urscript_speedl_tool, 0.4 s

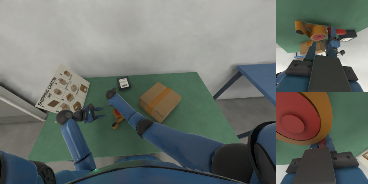R -190 773 452, -6 97 24, -97 0 -24, 26. L -248 644 315, 51 72 47, -38 -30 88, 40. Base. Camera 818, 0 79 61, 100 0 0

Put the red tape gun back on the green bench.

speedl(in_tool([0.015, 0.000, 0.059, 0.00, -0.02, -0.02]), a=5) # right
rq_move(91) # right
speedl(in_tool([0.000, 0.000, 0.000, 0.00, 0.00, 0.00]), a=5) # left
rq_move(147) # left
set_base([0.000, 0.000, 0.000])
